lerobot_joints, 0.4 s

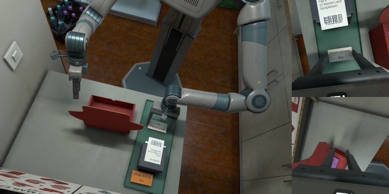R joints 34 19 -24 103 30 -102 86, 678 -190 1013, 36 13 -93, -76 -53 -37, 44. L joints 50 40 -82 108 42 -82 87, 549 206 873, 22 6 -97, 29 -96 1, 99. Torso joints 893. Base. Camera 960 189 1909, -44 -10 -89, -51 85 15
{"right_j1.pos": 34.1, "right_j2.pos": 18.8, "right_j3.pos": -23.7, "right_j4.pos": 102.6, "right_j5.pos": 29.8, "right_j6.pos": -102.5, "right_j7.pos": 86.4, "right_grip.pos": 34, "left_j1.pos": 50.0, "left_j2.pos": 39.7, "left_j3.pos": -81.6, "left_j4.pos": 108.2, "left_j5.pos": 42.2, "left_j6.pos": -81.7, "left_j7.pos": 87.4, "left_grip.pos": 77, "t1.pos": 893.1, "forward.pos": 0.0, "left.pos": 0.0, "turn_left.pos": 0.0}

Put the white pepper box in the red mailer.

{"right_j1.pos": 34.1, "right_j2.pos": 18.8, "right_j3.pos": -23.6, "right_j4.pos": 102.7, "right_j5.pos": 29.9, "right_j6.pos": -102.6, "right_j7.pos": 86.5, "right_grip.pos": 34, "left_j1.pos": 53.8, "left_j2.pos": 41.0, "left_j3.pos": -81.1, "left_j4.pos": 112.7, "left_j5.pos": 46.0, "left_j6.pos": -85.4, "left_j7.pos": 88.7, "left_grip.pos": 74, "t1.pos": 891.8, "forward.pos": 0.1, "left.pos": -0.2, "turn_left.pos": 0.0}
